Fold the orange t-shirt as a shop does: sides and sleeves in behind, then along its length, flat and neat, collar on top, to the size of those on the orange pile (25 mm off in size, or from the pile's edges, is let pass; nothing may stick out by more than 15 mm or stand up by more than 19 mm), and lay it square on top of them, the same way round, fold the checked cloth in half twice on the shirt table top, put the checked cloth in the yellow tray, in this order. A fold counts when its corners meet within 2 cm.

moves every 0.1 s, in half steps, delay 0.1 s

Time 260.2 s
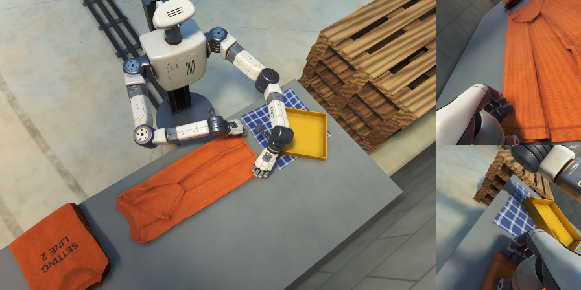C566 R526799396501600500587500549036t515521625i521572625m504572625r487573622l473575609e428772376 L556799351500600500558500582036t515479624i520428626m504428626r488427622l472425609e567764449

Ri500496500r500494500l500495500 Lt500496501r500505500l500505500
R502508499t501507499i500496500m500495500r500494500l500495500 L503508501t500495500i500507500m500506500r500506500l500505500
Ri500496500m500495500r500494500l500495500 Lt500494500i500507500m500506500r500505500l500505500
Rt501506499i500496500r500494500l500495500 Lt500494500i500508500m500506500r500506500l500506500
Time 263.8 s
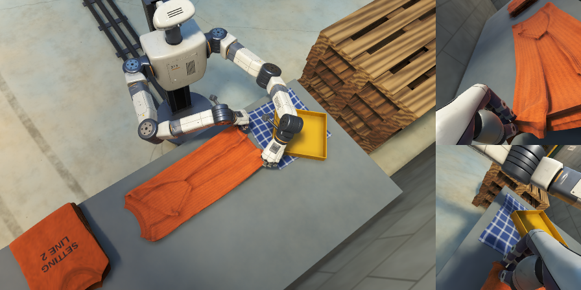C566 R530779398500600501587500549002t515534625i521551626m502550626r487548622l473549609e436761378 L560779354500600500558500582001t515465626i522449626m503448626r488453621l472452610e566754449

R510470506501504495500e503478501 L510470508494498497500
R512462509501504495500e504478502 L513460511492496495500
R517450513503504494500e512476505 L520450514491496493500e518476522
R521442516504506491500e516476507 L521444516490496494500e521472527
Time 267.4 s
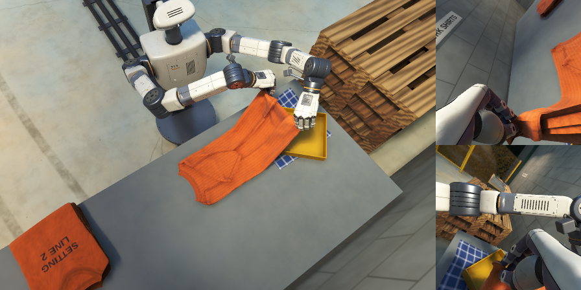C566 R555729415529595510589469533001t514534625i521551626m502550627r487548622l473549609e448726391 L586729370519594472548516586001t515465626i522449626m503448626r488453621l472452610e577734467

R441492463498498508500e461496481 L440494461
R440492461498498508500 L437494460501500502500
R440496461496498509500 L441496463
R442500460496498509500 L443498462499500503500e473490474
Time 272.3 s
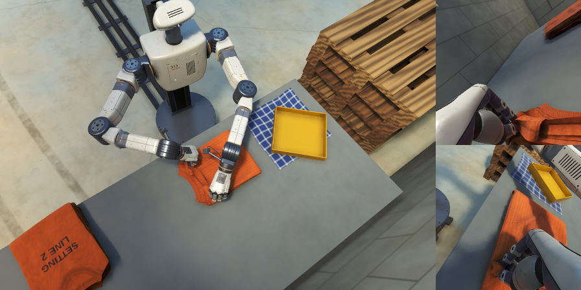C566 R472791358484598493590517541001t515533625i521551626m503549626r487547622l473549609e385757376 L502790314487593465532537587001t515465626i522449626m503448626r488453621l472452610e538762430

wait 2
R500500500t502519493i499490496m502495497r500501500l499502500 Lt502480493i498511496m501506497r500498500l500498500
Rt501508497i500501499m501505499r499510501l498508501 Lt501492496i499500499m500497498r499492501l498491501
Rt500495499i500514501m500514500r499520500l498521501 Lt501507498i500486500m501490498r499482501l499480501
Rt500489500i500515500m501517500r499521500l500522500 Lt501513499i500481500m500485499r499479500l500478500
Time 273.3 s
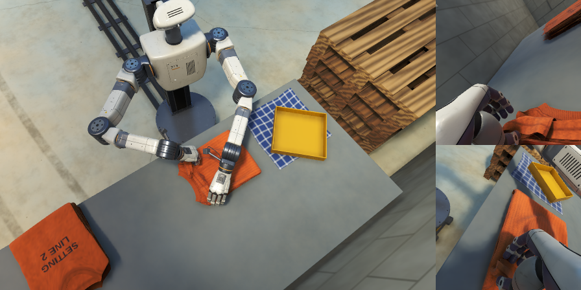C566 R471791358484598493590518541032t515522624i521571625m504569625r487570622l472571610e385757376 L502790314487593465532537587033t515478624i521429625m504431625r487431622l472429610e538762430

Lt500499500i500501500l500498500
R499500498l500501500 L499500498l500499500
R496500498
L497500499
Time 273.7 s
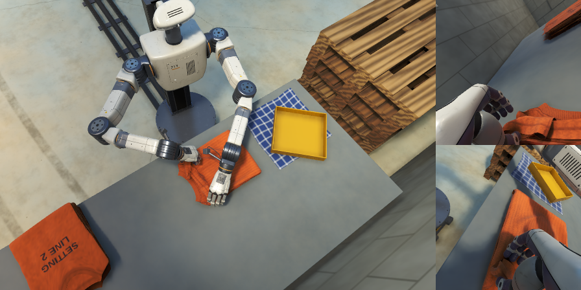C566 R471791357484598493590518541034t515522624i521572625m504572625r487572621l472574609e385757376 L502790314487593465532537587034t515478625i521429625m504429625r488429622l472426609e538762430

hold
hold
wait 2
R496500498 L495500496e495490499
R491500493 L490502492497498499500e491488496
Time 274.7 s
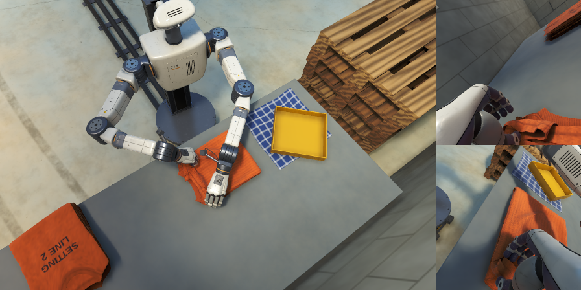C566 R468791355484598493590518541034t515522624i521572625m504572625r487572621l472574609e382757376 L499791311487592463531539587034t515478625i521429625m504429625r488429622l472426609e535760429

R464496475 L469498474492494502500
R468490477502502499500 L471492478494494501500
R474476483501502497500 L478478487494496501500
R482466490501504495500 L490466494
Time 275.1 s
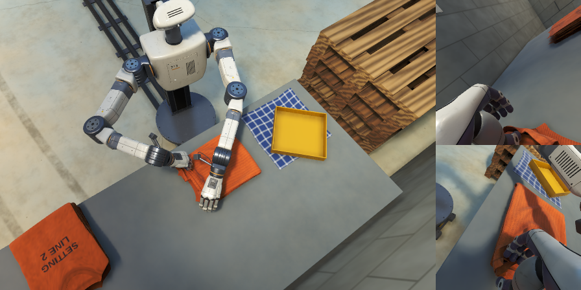C566 R461791350484599493590517540034t515522624i521572625m504572625r487572621l472574609e379758378 L493790306487590459527543586034t515478625i521429625m504429625r488429622l472426609e526760426

R492458495501506495500 L497458499497498502500
R496456498502506496500e495480503 L498458501498496501500
R495456496502506496500 L499460503498496501500
R495458496501506495500 L499460503497498499500
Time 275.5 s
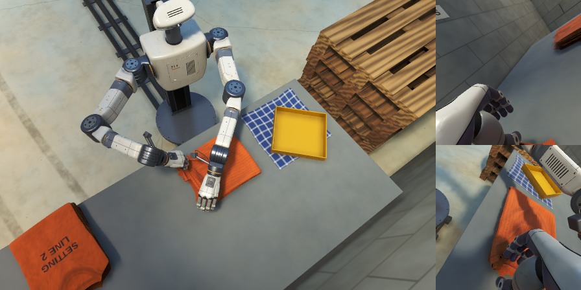C566 R459783349488599495592513538034t515522624i521572625m504572625r487572621l472574609e377755378 L492783306487589457525545585034t515478625i521429625m504429625r488429622l472426609e525757426

R496462498501504495500 L499466503
R496468498502504496500 L498470501498498501500
R496476498 L498476501
R497482499501502497500 L498484501
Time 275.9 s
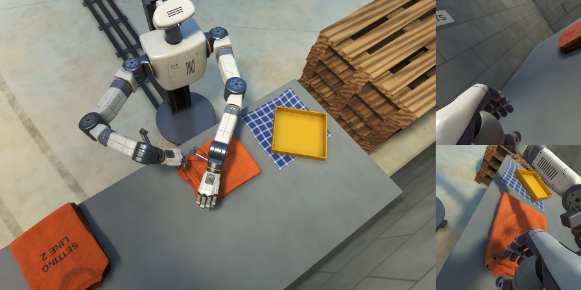C566 R458775348491600497593510534034t515522624i521572625m504572625r487572621l472574609e377753379 L491775306488588455524547585034t515478625i521429625m504429625r488429622l472426609e526753427

hold
hold
L500500500
hold
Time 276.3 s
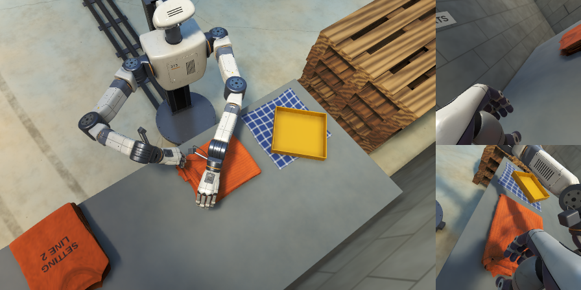C566 R458773348492600497594508534034t515522624i521572625m504572625r487572621l472574609e376752379 L491773306488588455524547585034t515478625i521429625m504429625r488429622l472426609e526752427

hold
L507500508
L516500519503500498500
L529500529508502498500
L535500540510502497500e559484521
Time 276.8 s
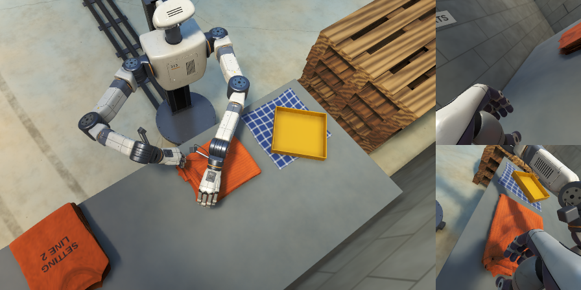C566 R458773348492600497594508534034t515522624i521572625m504572625r487572621l472574609e376752379 L493773309488589456524545586034t515478625i521429625m504429625r488429622l472426609e530751428

L545500552511504496500e573480529
L553500562514504496500
L557500564517504497500
L555502565518504494500
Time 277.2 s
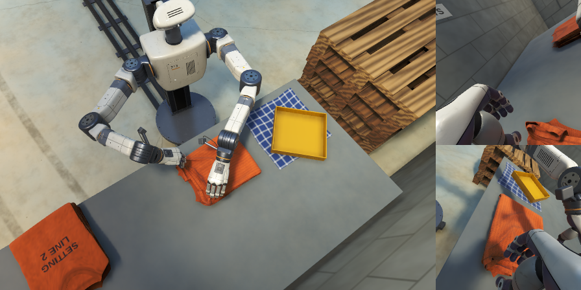C566 R458773348492600497594508534034t515522624i521572625m504572625r487572621l472574609e377753379 L503773320490593464527538589034t515478625i521429625m504429625r488429622l472426609e543748433

L555502565518504494500
L555500565516504495500e558488540
L557500564516504495500e554484545
L557500564516504495500
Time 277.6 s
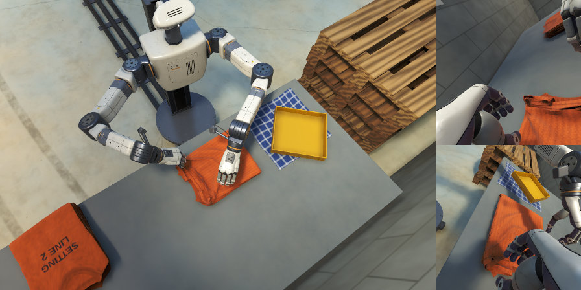C566 R458773348492600497594508534034t515522624i521572625m504572625r487572621l472574609e377753379 L514774333493596474530527591034t515478625i521429625m504429625r488429622l472426609e556746441

L555502565516504495500
L554500563516504495500
L549500555516504495500
L541500546514502496500
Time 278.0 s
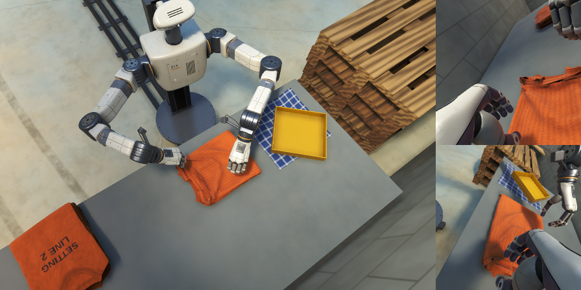C566 R458773348492600497594508534034t515522624i521572625m504572625r487572621l472574609e377753379 L525774347495599485533516593034t515478625i521429625m504429625r488429622l472426609e566744450

R499500498 L528502535511502498500
L520502523506502499500
L512500512
L503500505
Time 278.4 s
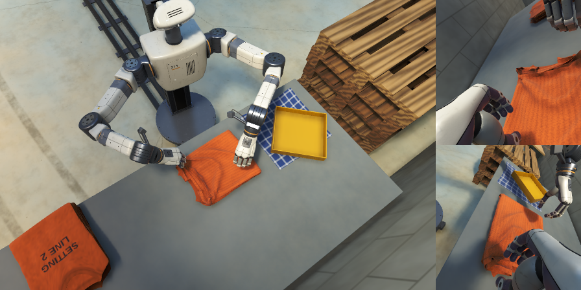C566 R458773348492600497594508534034t515522624i521572625m504572625r487572621l472574609e377753379 L531774354497600491535510593034t515478625i521429625m504429625r488429622l472426609e571744455

hold
hold
hold
R509502495500502500500t500505500i500496500m500496500r500495500l500495500 L503502498502498499500t500494500i500504500m500505500r500505500l500505500
R519504489501504497500e510496497 L504506495502496499500
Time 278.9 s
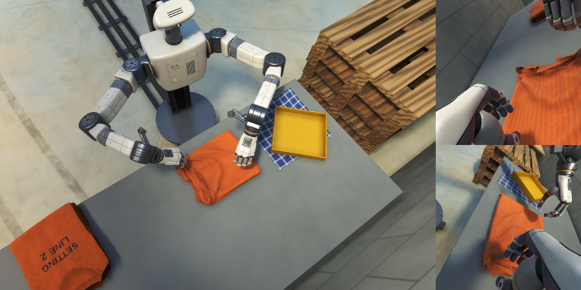C566 R458773348492600497594509534034t515522624i521572625m504572625r487572621l472574609e377753379 L531774354497600491535509593034t515477625i521429625m504429625r488429622l472426609e571744456

R529506483503506494500t500505500i500496500m500496500l500495500e518498494 L505510492502492499500i500504500m500506500r500506500l500505500
R538508478501506490500t500504500i500496500m500496500r500495500l500495500e523502491 L507514491503490501500t500495500i500504500m500506500r500506500l500505500e495496496
R548510472502506487500t500504500i500496500m500496500r500495500l500495500 L508518490504488500500t500496500i500504500m500505500r500505500l500505500e494492497
R559512465504508486500t500504500i500496500m500496500l500495500 L512516488503486498500t500496500i500504500m500506500r500506500l500505500e494494494
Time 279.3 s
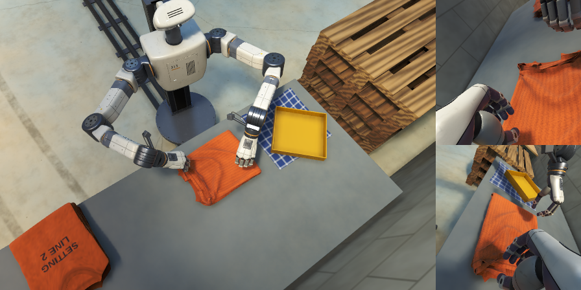C566 R464774344497600498595504530023t515528624i521566625m504566625r487566621l472567609e380753377 L532776353497600493529507595020t515471625i521434625m504436626r488436622l472433609e570744455

R562514463504510486500t500504500i500495500m500496500r500495500l500495500 L512520488503486498500t500495500i500504500m500506500r500506500l500505500e493502492
R565514464503510485500t500504500i500495500m500496500r500495500l500495500 L512520486502486499500t499495500i500504500m500506500r500506500l500505500e493500492
R563514465503510485500t500504500i500495500m500496500r500495500l500495500 L512520486503484498500t499495500i500504500m500506500r500506500l500505500
R560512464503510485500t500504500i500495500m500496500r500495500l500495500 L511518487504484500500t500495500i500504500m500506500r500506500l500505500
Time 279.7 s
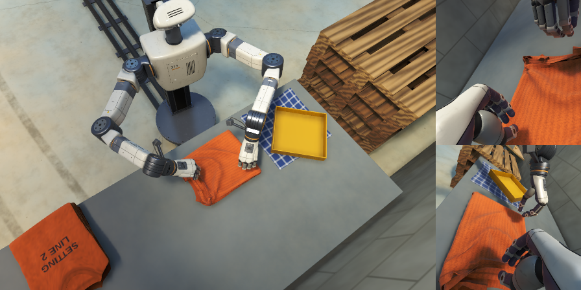C566 R478777337507600501597493524013t515533624i521561625m504561625r487559621l472561609e389755375 L535781350499600495520505598009t515465625i521439625m504443626r488443622l472439609e569743453

R562512463503510485500t500504500i500495500m500496500r500495500l501495500 L512520488504484500500t500495500i500504500m500506500r500505500l500505500
R562516463503510485500t500505500i500495500m500496500r500495500l501495500 L513522487503486498500t500495499i500505500l501505500
R562516463501510486500t500505500i500495500m500496500r500495500l500496500 L512522488503486498500t500495499i500505500
R560518464502510487500t500505500i500495500m500496500 L511524487504486500500t500497500i500505500
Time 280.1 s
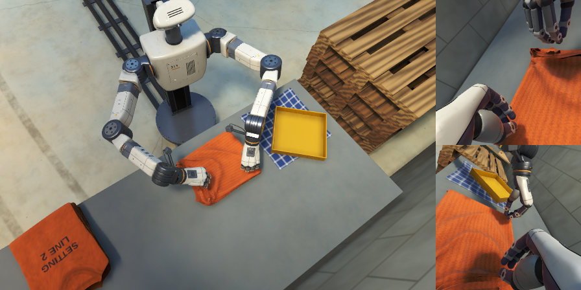C566 R491780330517598503597482517002t515538625i521555626m504557625r487553622l473555609e400758373 L537784348500600498509502600000t515459624i521444625m504449626r488449622l472445609e567743451

R556530469502508487500t500504500m500495500l500499500 L510532489503488501500t500501500i500503500m500500499l500501500
R548542474501506490500t500502500i500498500m500498500 L511538491502490499500t500495499i500503499m500502499
R533550481t500506498i500496499e531516501 L507540496t501488496i500506498m500503498
R521546488499502498500t501513496i500492497m500498499 L502536496500498500500t502482493i499508496m500505498
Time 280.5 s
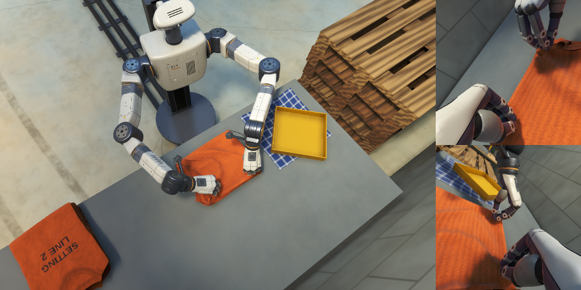C566 R502786324525597503596475511000t515541625i521552626m504552625r487551622l472553609e410762373 L540791346500600500501500600000t515458624i521447625m504450625r488449622l473447609e565746449

R510536494499502498500t502518493i499489496m500496498 L502530499m500506497r500502500l500501500
R508528498t502518493i499489495 L502520499m501506498r500504500l500504500
Rr500496500l500496500 L502510499m501506498
R502504499
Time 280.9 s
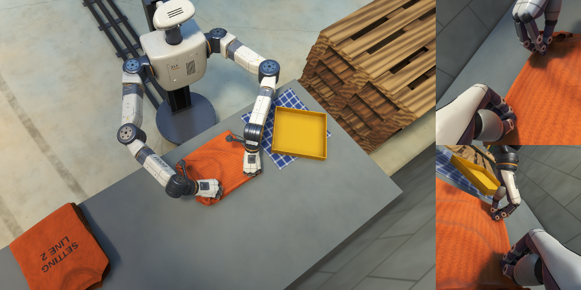C566 R504794323526597503596474511000t514545624i522552626m504551625r487551622l472553609e413765373 L540797345500600500501500600000t515454623i521446625m504451625r488451622l472449609e566749449

R500500500
Ri498489496
hold
hold
hold
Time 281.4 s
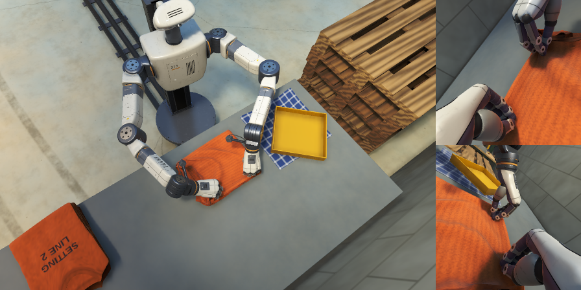C566 R504794323526597503596474511000t514546624i521552626m504551625r487547622l472549609e413765373 L540797345500600500501500600000t515455623i521446625m504452625r488453622l472451609e566749449

R496500498
R491500493
R484502489
R480502486
R475502482
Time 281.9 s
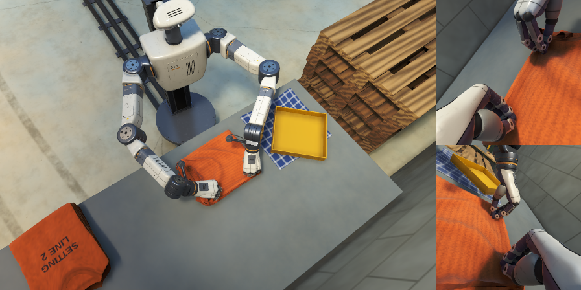C566 R503794322526597503596474511000t514545624i521552626m504551625r487547622l472549609e413765373 L540797345500600500501500600000t515455623i521446625m504452625r488453622l472451609e566749449

R472502480500498500500
R468502477
R469500479
R469500479
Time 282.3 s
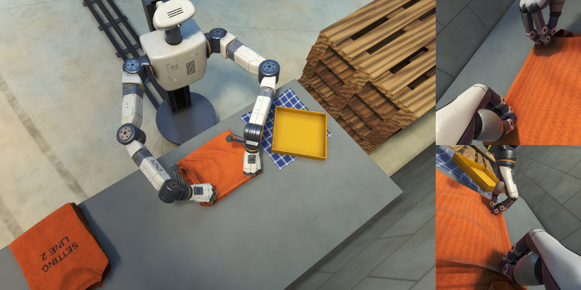C566 R497794318526597503596474511000t514545624i521552626m504551625r487547622l472549609e412765373 L540797345500600500501500600000t515455623i521446625m504452625r488453622l472451609e566749449

R469500479
R470500476
R471500478
R471500478
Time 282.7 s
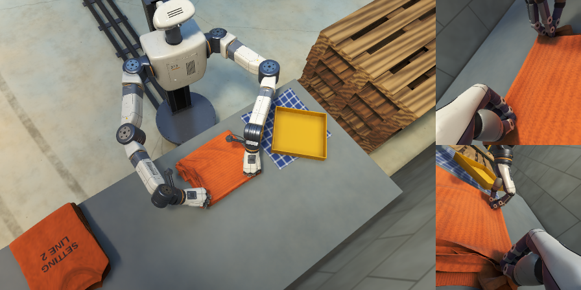C566 R490794313526597503596474511000t514546624i521552626m504551625r487547622l472549609e413764373 L540797345500600500501500600000t515455623i521446625m504452625r488453622l472451609e566749449

R469500479
R469500479
R469496479
R471488482
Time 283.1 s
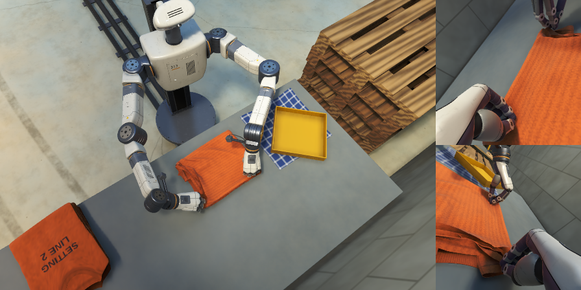C566 R484794309526597503596474511000t514546624i521552626m504551625r487547622l472549609e415762373 L540797345500600500501500600000t515455623i521446625m504452625r488453622l472451609e566749449

R475478489t503514494r500502500l500501500
R481470495r500504500l500504500
R484468500
R487464501
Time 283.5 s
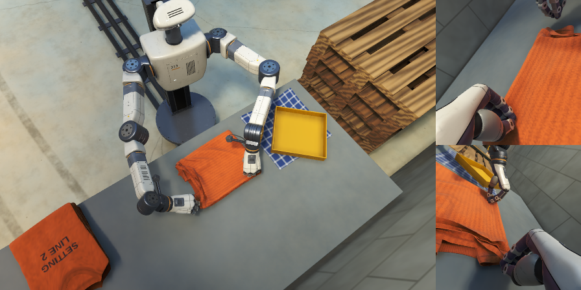C566 R479790306526597503596474511000t514546623i521552626m504551625r487548621l472550609e417759373 L540797345500600500501500600000t515455623i521446625m504452625r488453622l472451609e566749449

R488466503
R488470503
R489474502
R494480501
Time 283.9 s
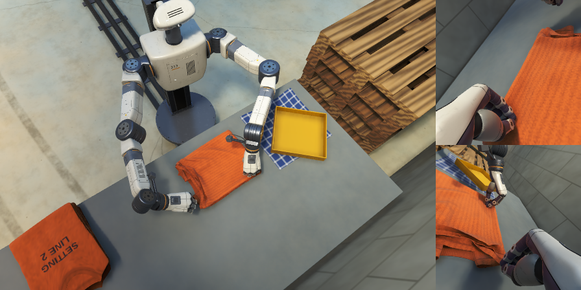C566 R476784306526597503596474511000t514546623i521552626m504551625r487551622l472553609e414756373 L540797345500600500501500600000t515455623i521446625m504452625r488453622l472451609e566749449

R497486502
hold
R497498499
hold
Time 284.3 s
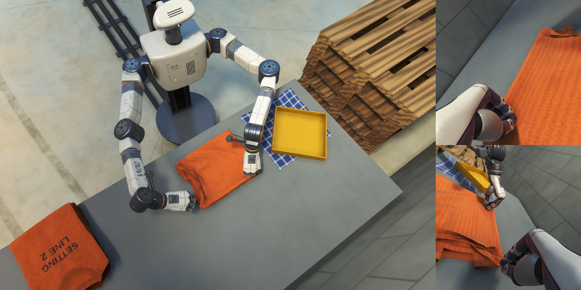C566 R475780307526597503596474511000t514546623i521552626m504551625r487551622l472553609e413755373 L540797345500600500501500600000t515455623i521446625m504452625r488453622l472451609e566749449

R500500500
hold
hold
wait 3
R501500509499498503500e483498499 L500496500
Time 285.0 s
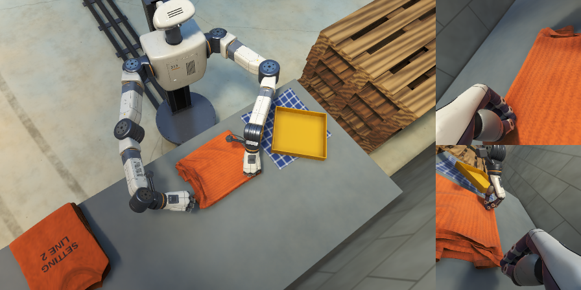C566 R475780307526597503596474511000t514546623i521552626m504551625r487551622l472553609e413755373 L540797345500600500501500600000t515455623i521446625m504452625r488453622l472451609e566749449

R502502520500496504500 L500490500
R503502533500494507500 L500482500
R505504544498492508500 L498476501
R508506556497490511500 L496470505500496500500
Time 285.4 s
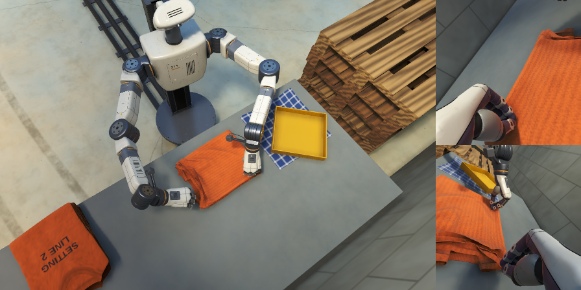C566 R476781311522598503596478515000t514546623i521552626m504551625r487551622l472553609e408755373 L540794345500600500501500600000t515455623i521446625m504452626r488453622l472451609e566748449

R508512565498490513500 L490466511500488500500e498468504
R507518559499492510500 L479472519500478500500
R505524544500494504500 L470482524500472500500
R503526528501498502500 L466492529500468500500m500503497r500498500l500499500
